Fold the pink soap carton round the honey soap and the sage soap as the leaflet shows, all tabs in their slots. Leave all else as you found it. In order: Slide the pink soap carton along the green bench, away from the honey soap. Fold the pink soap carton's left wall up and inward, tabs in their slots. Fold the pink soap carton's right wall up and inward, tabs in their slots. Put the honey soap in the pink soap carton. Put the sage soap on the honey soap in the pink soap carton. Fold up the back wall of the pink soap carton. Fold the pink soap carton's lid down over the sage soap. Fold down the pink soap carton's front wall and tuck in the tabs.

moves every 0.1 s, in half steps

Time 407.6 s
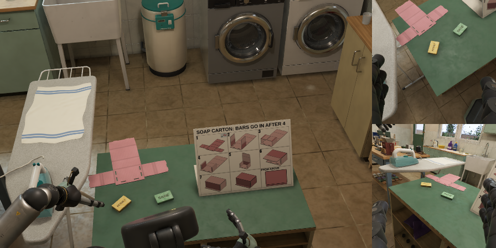C541 R513835487425508566563479574126t500425645i523574647m500574647r477574647e563869378 L395808511522573565587516453126t500576645i523426647m500426647r477426647e342767401

R501498498 L503498497
R501494498 L503492497
R503480497e500482500 L501478498e500482500
R503462497e498464499 L501462498e500464500
R501450496e502454501 L501450496e500454500
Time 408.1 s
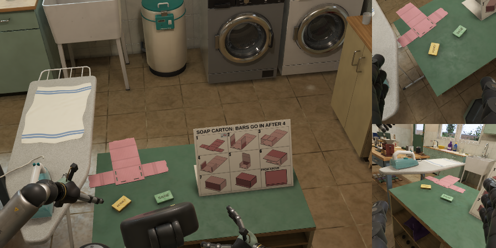C541 R513829487425508566563479574126t500425645i523574647m500574647r477574647e564865379 L396803512522573565587515453126t500576645i523426647m500426647r477426647e342763401

R500448497e505456504 L501446496e500456500
R501452498e503458503 L501450498e500456500
R501460498e498460499 L501460498e500460500
R503470497e494460492 L503470497e498462499
R503484497e494474492 L503484497e500476497
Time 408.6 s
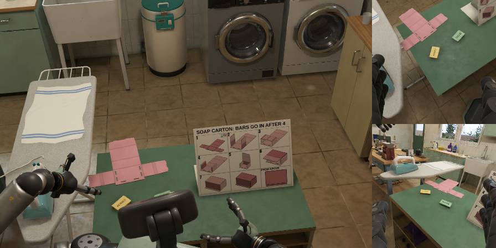C541 R513818487425508566563479575126t500425645i523574647m500574647r477574647e564853379 L396792511522573565587515453126t500576645i523426647m500426647r477426647e342751401

hold
hold
hold
hold
hold
B500498501
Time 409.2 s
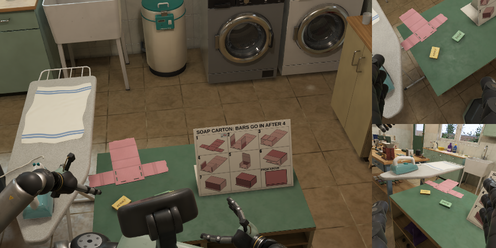C541 R513818487425508566563479574126t500425645i523574647m500574647r477574647e563852379 L396792512522573565587515453126t500576645i523426647m500426647r477426647e342750401

B501494504
B502489507
B503485510
B504480513
B504476516
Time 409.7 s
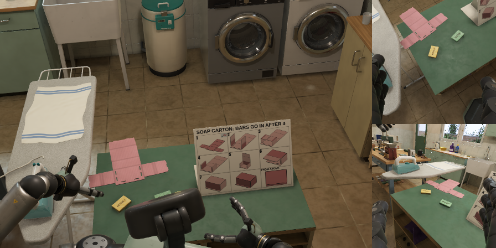C541 R517818487423508564561479576126t500425645i523574647m500574647r477574647e570852380 L398792508520573566588515456126t500576645i523426647m500426647r477426647e348750397

B505472518
R500498497 B506468521
B507464523
B508461526
B508457528
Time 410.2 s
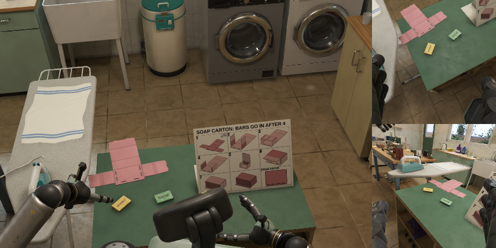C541 R527818489418508557555479581126t500425645i523574647m500574647r477574647e589852387 L407792500515573567592515463126t500576645i523426647m500426647r477426647e366750385

B509453531
B510450533
B511447535
B512443537
B512440539
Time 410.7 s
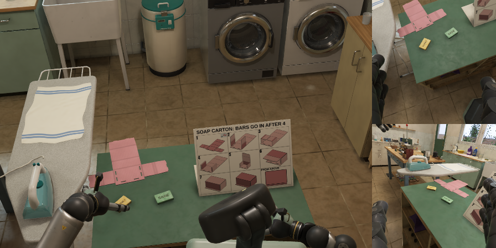C541 R542818493412508546544479587126t500425645i523574647m500574647r477574647e616852400 L422792489506573568596515475126t500576645i523426647m500426647r477426647e396750369

R503500500 B513437541
B513437542
B514435543
B514433544
B514431546
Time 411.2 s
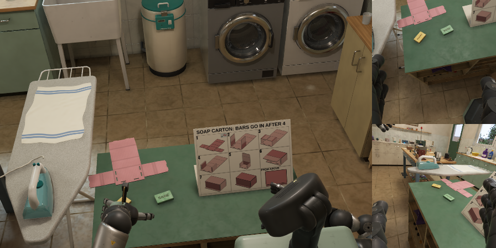C541 R560818501405508531529479593126t500425645i523574647m500574647r477574647e649852421 L442792477495573569598515491126t500576645i523426647m500426647r477426647e436750355

B515430547
B515428547
B516426548
B516427548
B516426549
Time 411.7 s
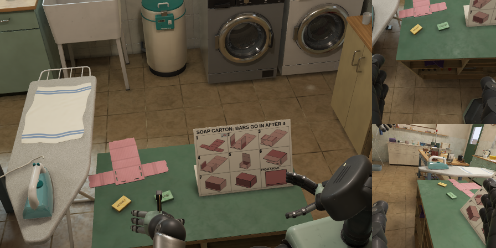C541 R577818511402508516514479597126t500425645i523574647m500574647r477574647e680852450 L465792469484573567599515507126t500576645i523426647m500426647r477426647e483750347

B515427548
B516427548
B516427549
B515428548
B515429547
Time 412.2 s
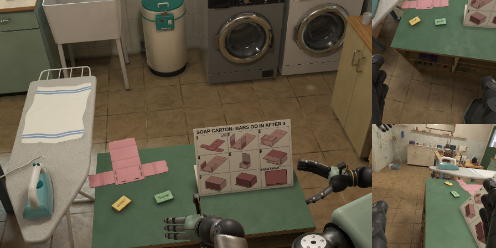C541 R595818528400508495494479598126t500425645i523574647m500574647r477574647e706852485 L493792464471573562595516527126t500576645i523426647m500426647r477426647e531750348

B515430546
B514432545
B514433544
B514436542
B513437541
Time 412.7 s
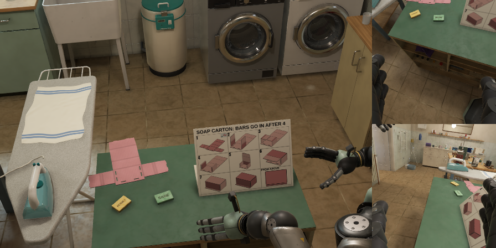C541 R607818545403508479477479595126t500425645i523574647m500574647r477574647e724852522 L518792465461573556589516542126t500576645i523426647m500426647r477426647e575750356

B512440540
B512442538
B511445536
B510449533
B509452532
